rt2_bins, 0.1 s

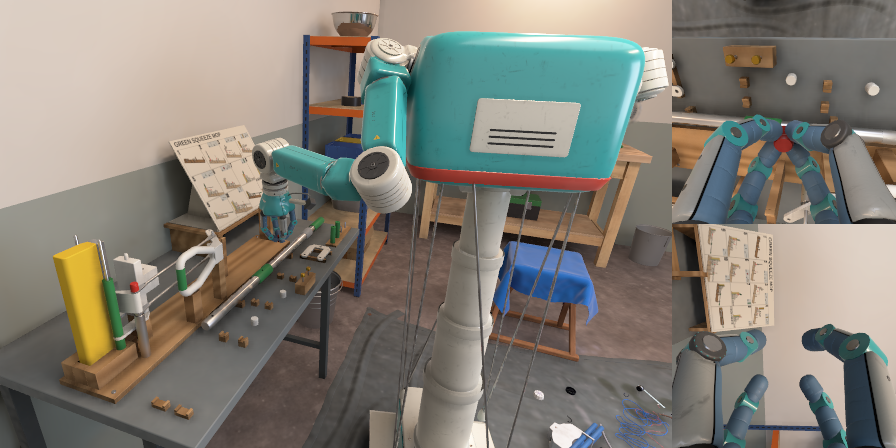R 308 124 434, 3 100 -2, 71 0 70, 42, tips 0 -28 123, 28 0 123, 0 28 123, -28 0 123. L -43 503 187, 15 -3 -99, -84 -53 -11, 9, tips 0 11 123, 11 0 122, 0 -11 123, -11 0 123. Base. Camera -920 295 584, 93 7 -37, 9 -99 4

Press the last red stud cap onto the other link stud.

0 128 128 128 128 128 128 170 128 128 128 128 128 128 128 128 128 128 128 128 130 148 134 130 133 128 255 128 128 128 128 128 128 128 128 128 128 128 128 128 128 128
